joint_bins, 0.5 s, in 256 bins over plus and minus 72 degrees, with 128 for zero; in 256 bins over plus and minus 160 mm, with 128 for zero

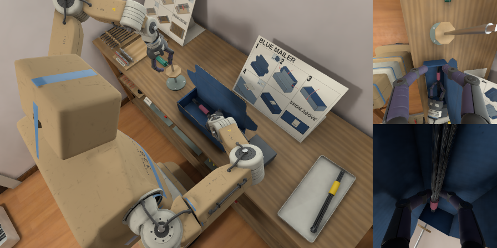R joints 81 6 -117 77 -22 -13 -31, 478 37 30, 34 52 -78, -91 -1 -41, 11, tips 0 -13 146, 0 15 146. L joints 131 33 -123 106 -69 20 -22, 429 279 253, 15 0 -99, 99 0 15, 30, tips 0 24 146, 0 -23 147. Torso joints 464. Base. Camera 111 -380 1029, 22 42 -88, 75 -64 -12

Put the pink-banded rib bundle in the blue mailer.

127 127 128 125 129 129 127 43 128 109 135 128 154 139 128 128 128 128 128 128 128 61 128 128 128 128 128 128 128 128 128 128
